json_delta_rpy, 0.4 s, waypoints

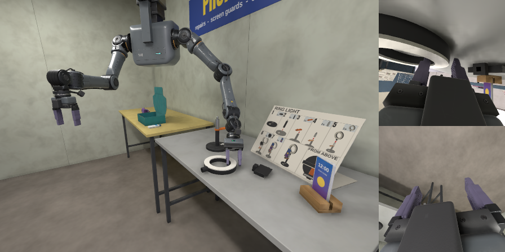R 610 -198 242, 0 0 -100, 0 -100 0, 94. L 445 576 23, 68 5 -73, -7 100 0, 46. Base. Camera 1237 574 417, -93 -25 -25, -26 97 -3

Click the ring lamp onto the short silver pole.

{"right": {"position": {"x": -0.1, "y": 0.2, "z": -0.2}}, "left": {"position": {"x": -0.4, "y": -0.2, "z": -1.6}, "rotation": {"roll": 0.1, "pitch": 0.1, "yaw": 0.1}, "grip": 0.00}, "base": {"forward": -0.1, "left": 0.1, "turn_left": 0.0}}
